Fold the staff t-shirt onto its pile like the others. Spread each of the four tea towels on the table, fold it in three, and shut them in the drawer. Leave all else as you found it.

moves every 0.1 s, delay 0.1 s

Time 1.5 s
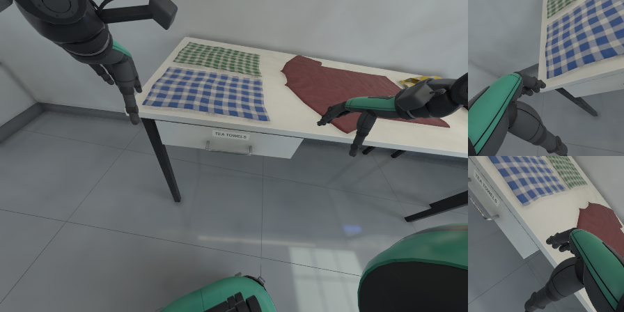C550 R576561326499600500466500594096t515488623i521606624m504606625r487607622l472604602e616565246 L451551325500600501534501406096t515512623i521394624m504394625r487393622l472396602e398533249 E479531

hold
E489495
E464483
E431468
E404456
E396452
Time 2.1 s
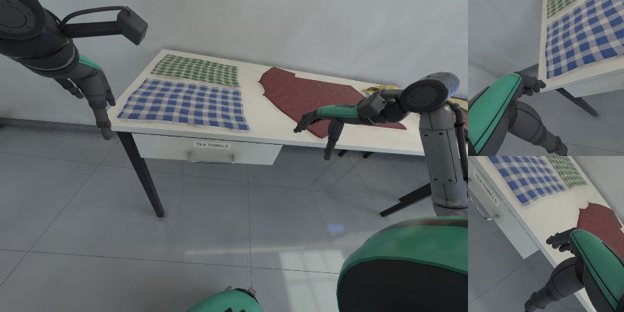C542 R554564338499600500448500585096t515488623i521606624m504606625r487607622l472604602e610568268 L432554312500600501553501415096t515512623i521394624m504394625r487393622l472396602e395536227 E467526

E410459
E442473
hold
hold
hold
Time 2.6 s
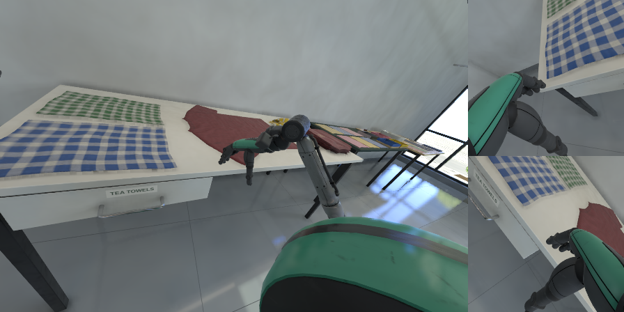C529 R518570348500600500424500565096t515488623i521606624m504606625r487607622l472604602e593573299 L410560286500600501576501435096t515512623i521394624m504394625r487393622l472396602e401541194 E449517

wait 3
R500499500 L500499500
R500496500 L500496500
R501491499e499495500 L501490499e504499501
R501486499e499489498 L501485499e507495501
R501480499501500501500e500483496 L502480499501500501500e509488499
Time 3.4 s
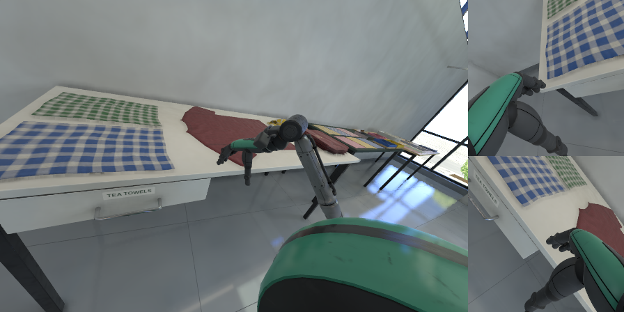C529 R517569349500600499424500565096t515488623i521606624m504606625r487607622l472604602e591573300 L409559286500600501576500436096t515512623i521394624m504394625r487393622l472396602e402542194 E448517

R501479499e502478497 L501478499e510484498
R501475500e502475498 L501475499e510481498
R500472500e501472501 L500472500e511478499
R500471500e501472501 L500472500e510478499
R500474500e502473499 L500475500e510478498
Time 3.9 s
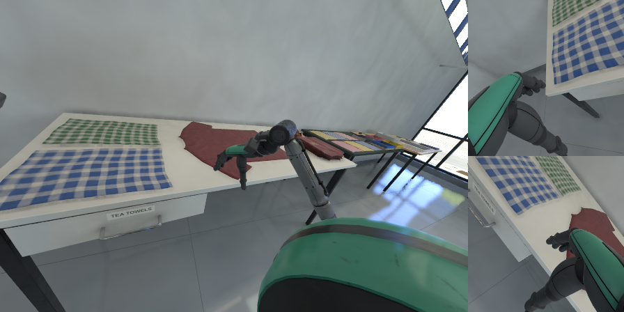C526 R510572354499600500423499564096t515488623i521606624m504606625r487607622l472604602e585576306 L402561290499600501577502437096t515512623i521394624m504394625r487393622l472396602e401547198 E448517

R500476500e503474498 L500477499e509478497
R500479500e503475497 L500479500e509478497
R500479499e503476497 L501479500e509479497
R500478500e503475497 L501478500e509478498
R500476500e503474498 L500477500e509477498
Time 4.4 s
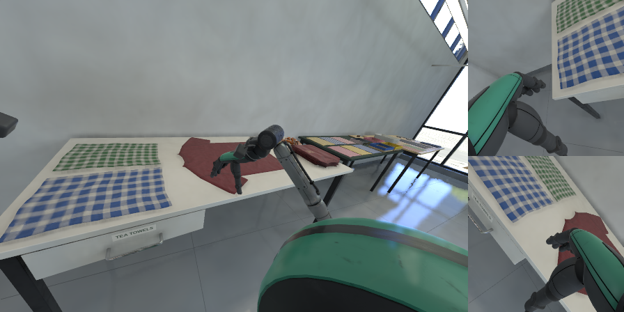C524 R503575358499600500423499563096t515488623i521606624m504606625r487607622l472604602e580579311 L397564294499600501578501437096t515512623i521394624m504394625r487393622l472396602e400552201 E448517

R501477500e503475497 L499478500e508477497
R500478500e503475498 L500478500e508478498
R500479500e503476498 L500479500e508479498
R500478500e502476499 L500478500e508479499
R500478500e502477498 L500479500e507479499
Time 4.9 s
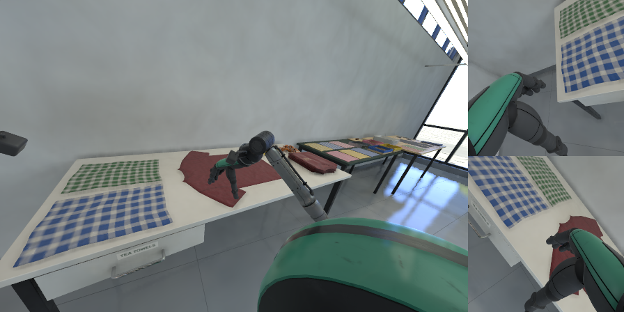C522 R497578363499600500422499563096t515488623i521606624m504606625r487607622l472604602e575580315 L391567298499600501578501438096t515512623i521394624m504394625r487393622l472396602e399554204 E448517

R500478500e501476499 L500478500e507479499
R500479500e502477498 L500480500e507480499
R500479500e501477498 L500479500e507480499
R500479500e501477499 L500479500e507480500
R500478500e501477499 L500478500e507480500
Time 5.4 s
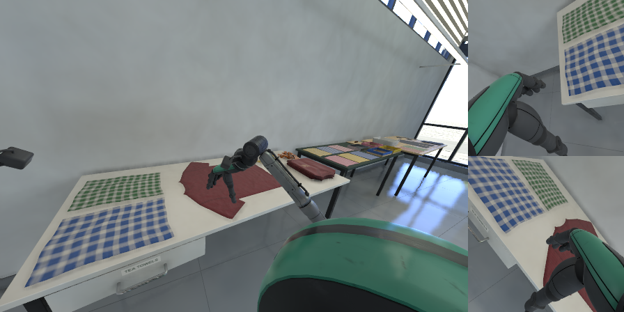C520 R492580367499600500422499562096t515488623i521606624m504606625r487607622l472604602e571579318 L386570301499600501578501438096t515512623i521394624m504394625r487393622l472396602e399556207 E448517

R500478500e501476500 L500478500e507480500
R500478500e501477499 L500480500e506480500
R500479500e500478499 L500480500e506481500
R500479500e500478499 L499480500e506482501
R500479500e500478499 L499480500500500499500e506482501
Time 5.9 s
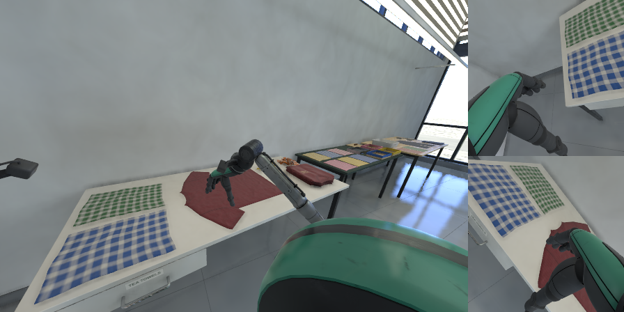C519 R489581369499600500422499562096t515488623i521606624m504606625r487607622l472604602e568580321 L382571304499600501578502438096t515512623i521394624m504394625r487393622l472396602e399558210 E448517

R500480500e500478499 L500480500e506482502
R500482500e500479499 L500482500e507484502
R500485500e500481497 L500485500e507486501
R500490500500500499500e499486497 L500490500e506491501
R500494500 L500494500e505497502
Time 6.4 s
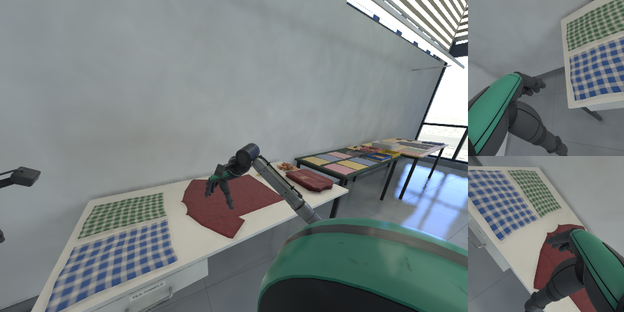C518 R486584372499600500422499562096t515488623i521606624m504606625r487607622l472604602e565582321 L380574306500600501578501438096t515512623i521394624m504394625r487393622l472396602e400562213 E448517

Le502501502
hold
L500499500
hold
R500498499
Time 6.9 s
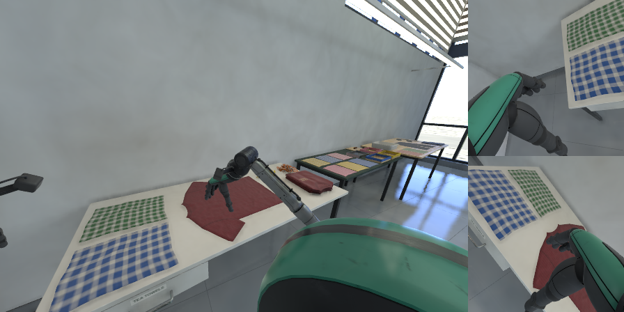C518 R486585372500600500422500562096t515488623i521606624m504606625r487607622l472604602e565583322 L379575306500600501578501438096t515512623i521394624m504394625r487393622l472396602e400564213 E448517

B500499500
B501496498
B501490496
B502484494
B503477492
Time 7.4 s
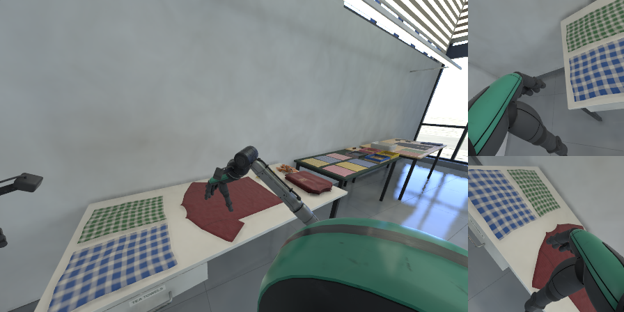C518 R486584372500600500422500562096t515488623i521606624m504606625r487607622l472604602e565583323 L379575306500600501579501438096t515512623i521394624m504394625r487393622l472396602e401564214 E448517

B504472489
B504467487
B504462486
B505457484
B506453482
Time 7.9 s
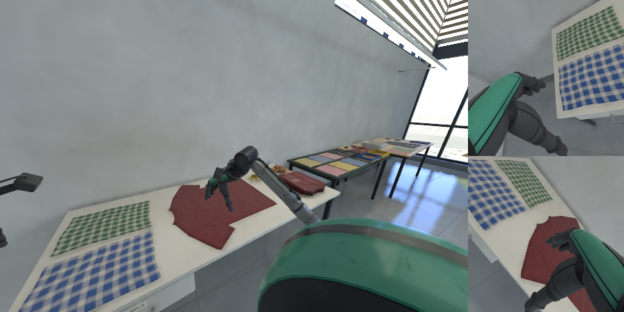C518 R486585372500600500422500562096t515488623i521606624m504606625r487607622l472604602e567583324 L379575306500600501578501438096t515512623i521394624m504394625r487393622l472396602e402564216 E448517

B506449480
B506445479
B507442478
B507439477
B507437477
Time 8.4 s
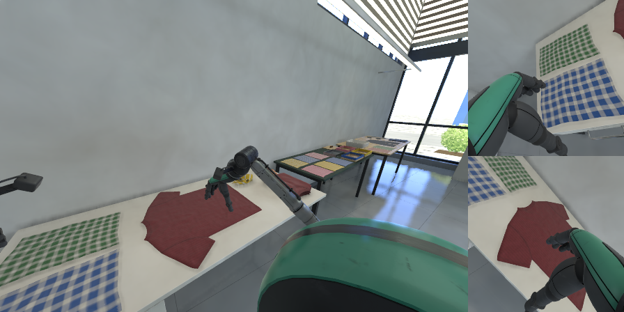C518 R486585372500600500422500562096t515488623i521606624m504606625r487607622l472604602e567583324 L379575306500600501578501438096t515512623i521394624m504394625r487393622l472396602e402564217 E448517

B507436476
B508435475
B507434475
B507433475
B507434475
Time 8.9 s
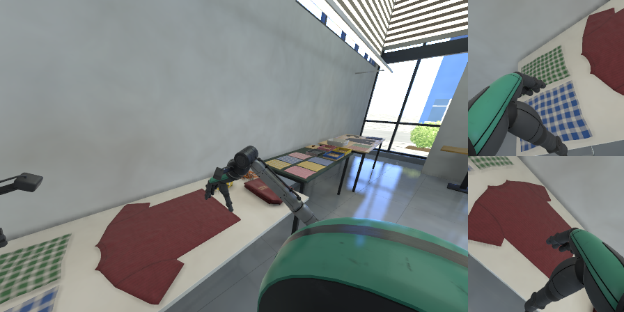C518 R486585372500600500422500562096t515488623i521606624m504606625r487607622l472604602e568583324 L379575306500600501578501438096t515512623i521394624m504394625r487393622l472396602e402564217 E448517

B508435475
B507437476
B507440477
B507442478
L500499498500500500500 B507445479
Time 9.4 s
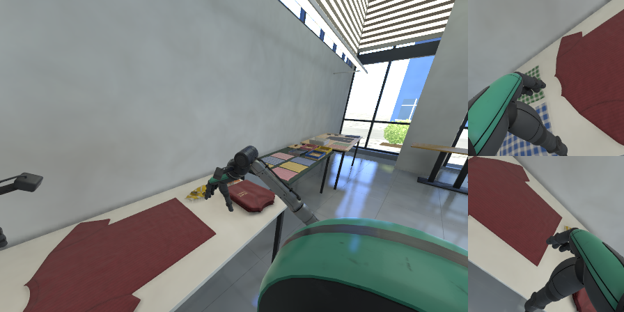C518 R486585372500600500422500562096t515488623i521606624m504606625r487607622l472604602e567583323 L379575306500600501578501438096t515512623i521394624m504394625r487393622l472396602e401564216 E448517

B506448481
B505453482
B505457484
B505462485
B504467487
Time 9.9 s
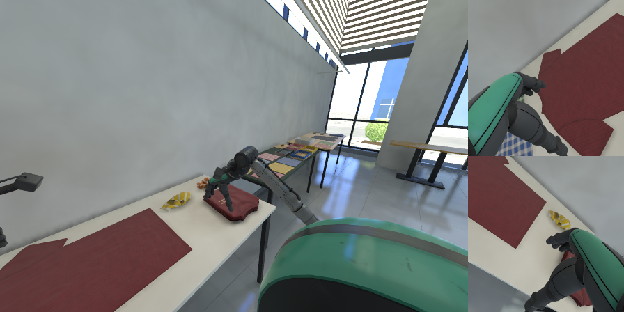C518 R485585371500600500422500562096t515488623i521606624m504606625r487607622l472604602e565583321 L379575306500600501578501438096t515512623i521394624m504394625r487393622l472396602e400564212 E448517

B503472489
B503478492
B503483494
B502489496
L498500498
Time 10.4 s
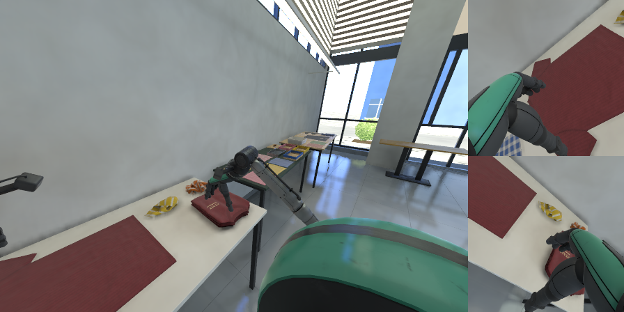C518 R485585372500600500422500562096t515488623i521606624m504606625r487607622l472604602e565583322 L379574306500600501578501438096t515512623i521394624m504394625r487393622l472396602e400564213 E449517

hold
hold
hold
hold
hold
